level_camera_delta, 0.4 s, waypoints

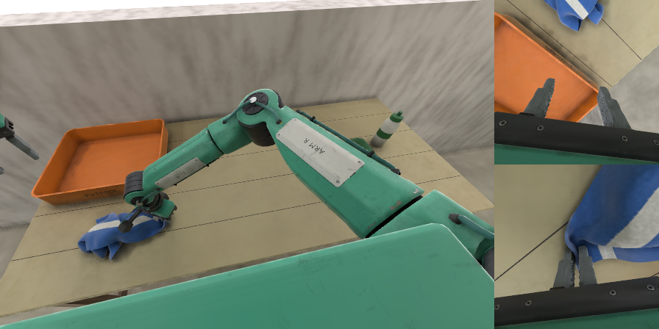R -284 643 258, 0 100 0, -96 0 29, 7. L -563 358 288, 0 100 0, -76 0 -66, 60. Base. Head -12 52. Camera 658, 0 79 61, 100 0 0

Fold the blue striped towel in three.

R499485500500502500501 L500500500 B500500500
